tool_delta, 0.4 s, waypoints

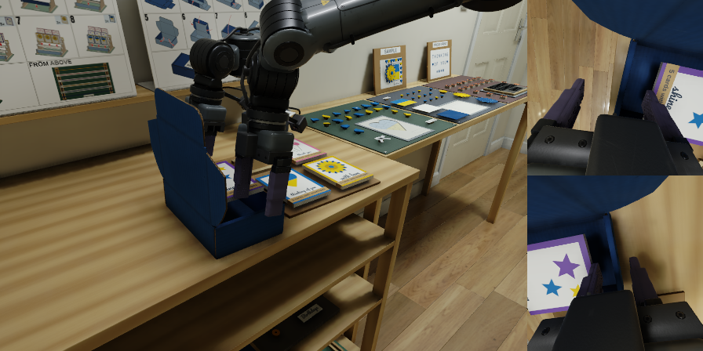R -132 330 745, -17 98 -12, -58 0 81, 41. L -3 324 566, -10 97 -21, -60 11 79, 83. Base. Camera 423, 1 44 90, 100 -3 0

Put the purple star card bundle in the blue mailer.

R505494501501500500501 L505499503499502499501 B500500500
